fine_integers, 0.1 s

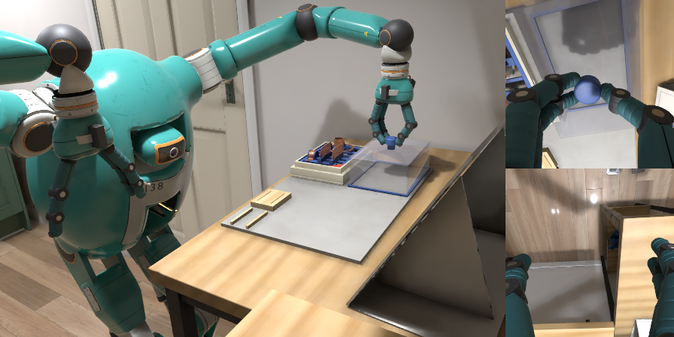R 311 -295 161, 0 0 -100, 0 100 0, 126, tips 0 -75 146, 12 74 147, -12 74 147. L 558 348 110, 0 0 -100, 97 -26 0, 19, tips 0 18 145, 12 -18 147, -12 -18 146. Base. Camera 878 -652 437, -56 75 -35, 82 57 -8
31106,-29483,16111,6,31401,-5,12610,0,-7489,14558,1152,7364,14674,-1151,7364,14674,55810,34768,11049,-24919,-19083,25,1935,0,1842,14528,1152,-1796,14700,-1151,-1809,14624,0,0,0

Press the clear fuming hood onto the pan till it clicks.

31105,-29485,16109,1,31399,-8,12610,0,-7487,14559,1151,7361,14675,-1152,7360,14675,55811,34767,11498,-24937,-19069,25,434,0,-607,13377,1152,336,13843,-1152,-31,13927,-2,-2,0
